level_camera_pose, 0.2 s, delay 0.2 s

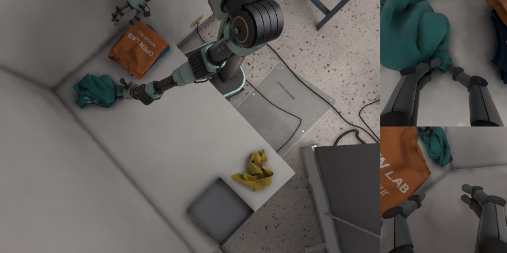R -294 1128 580, -70 49 -52, -45 -87 -21, 70, tips 0 -45 145, 12 43 146, -12 43 146. L -333 1302 320, -61 74 27, 62 23 75, 10, tips 0 14 145, 12 -13 147, -12 -13 147. Base. Camera 1322, 0 99 10, 100 0 0
R427782395430549448455413479070t500500500i500500500m500500500 L417825330439574527562523575010t500500500i500500500m500500500 B500500500

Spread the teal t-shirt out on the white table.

R427782395430549448455413479071t500499500 L417826330439574527562523575000t500492500i500508500m500507500
